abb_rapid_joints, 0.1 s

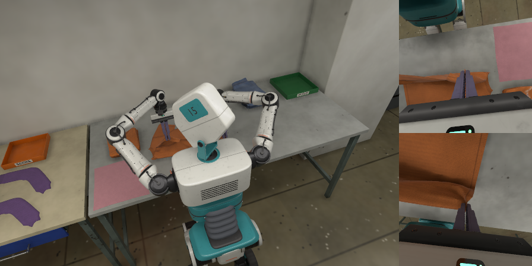R joints 118 37 -114 93 -52 98 49, 394 -201 884, -37 -1 -93, 1 -100 0, 5. L joints 120 30 -98 87 127 -106 60, 408 141 976, -23 0 -97, -1 100 1, 4. Torso joints 214. Base. Camera -654 199 1936, 72 -17 -67, -29 -95 -8
T_ROB_R: MoveAbsJ [118.3,37.3,-114.1,93.0,-52.0,97.6,49.0], vmax, fine, tool0;
T_ROB_R: g_MoveTo 4.9;
T_ROB_L: MoveAbsJ [119.8,30.0,-97.9,87.1,126.9,-105.7,60.3], vmax, fine, tool0;
T_ROB_L: g_MoveTo 3.7;
Set_torso [213.6];
Set_base [0.0,0.0,0.0];

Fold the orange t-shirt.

T_ROB_R: MoveAbsJ [118.4,38.9,-114.2,96.4,-51.3,97.0,50.5], vmax, fine, tool0;
T_ROB_R: g_MoveTo 6.6;
T_ROB_L: MoveAbsJ [120.6,32.3,-97.5,92.8,129.5,-104.8,63.9], vmax, fine, tool0;
T_ROB_L: g_MoveTo 2.0;
